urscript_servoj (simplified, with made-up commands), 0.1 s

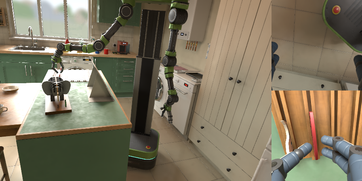R joints 78 31 57 11 -58 159, 222 -807 962, -7 13 -99, -50 86 14, 15, tips 0 -17 145, 12 16 146, -12 15 146. L joints 35 -9 40 0 -66 0, 145 265 629, 8 6 -100, -82 -56 -10, 126, tips 0 75 145, 12 -74 147, -12 -74 147. Torso joints 803. Base. Camera 1662 183 1427, -93 -15 -34, -19 98 9
right: servoj([1.3542, 0.5379, 1.0031, 0.1928, -1.0146, 2.7775])
right: rq_move(224)
right: set_thumb([0.000, -0.017, 0.145])
right: set_index([0.012, 0.016, 0.146])
right: set_middle([-0.012, 0.015, 0.146])
left: servoj([0.6125, -0.1504, 0.7000, -0.0066, -1.1513, -0.0076])
left: rq_move(0)
left: set_thumb([0.000, 0.075, 0.145])
left: set_index([0.012, -0.074, 0.147])
left: set_middle([-0.012, -0.074, 0.147])
set_torso([0.803])
set_base([0.000, 0.000, 0.0000])

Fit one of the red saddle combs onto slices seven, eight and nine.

right: servoj([1.3509, 0.5369, 1.0015, 0.1914, -1.0112, 2.7802])
right: rq_move(225)
right: set_thumb([0.000, -0.016, 0.145])
right: set_index([0.012, 0.015, 0.146])
right: set_middle([-0.012, 0.016, 0.146])
set_base([0.000, 0.000, 0.0001])
